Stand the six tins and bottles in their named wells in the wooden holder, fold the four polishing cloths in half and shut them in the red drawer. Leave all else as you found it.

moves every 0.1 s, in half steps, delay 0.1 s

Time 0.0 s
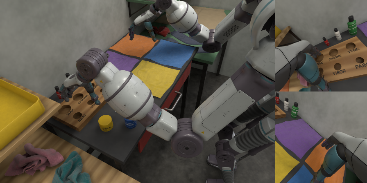C543 R495649525500600500405500531119t521486652i530630654m506630655e605668536 L428654405501600500596499471119t521514652i530370654m506370654e533667360

hold
L503500497t500497501i500503501m500504500
L510500492t500493501i500507501m500507500
L524502483t500490501i500510501m500510500
L537504472t500490500i500510500m500510500
L547506464t500490500i500509500m500511500
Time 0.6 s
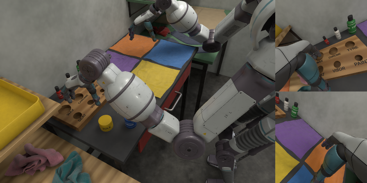C543 R495649526500600500405500531119t521486652i530630654m506630655e605668536 L432654402501600500596499471101t522503653i530382655m506380654e537669357

L552504460t500496501i500502500m500502500
L553504459500500500500t500486501i500508501m500505500
L553506459t500498500i500501500m500502500
L550506463t500498500i500501500m500502500
L548504463t500491500i500507500m500506500
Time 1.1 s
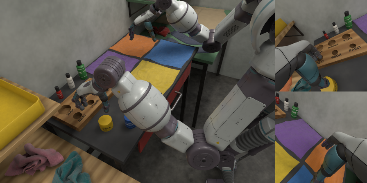C543 R495648525500600500405500531119t521486652i530630654m506630655e605668536 L445655392500600500596500471086t522494654i530388655m506387654e548674349

L539504471500502500500t500503499i500497499m500501500
L527504480t500497500i500501500m500502500
L513502489t500507499i500496499m500497500
L505500496
hold
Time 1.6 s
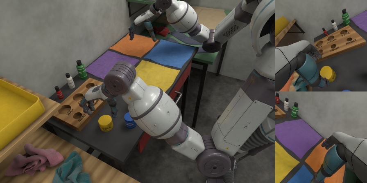C543 R495648525500600500405500531119t521486652i530630654m506630655e605668536 L452656387499600500595501470085t521494653i530388654m506388654e554676345

Lt500502500
Lt500499500i500502500
L500504500t500496500i500505500m500504500
L500508500i500503500m500501500
L500516500t500489501i500507501m500504500
L501524502t500499500i500502500
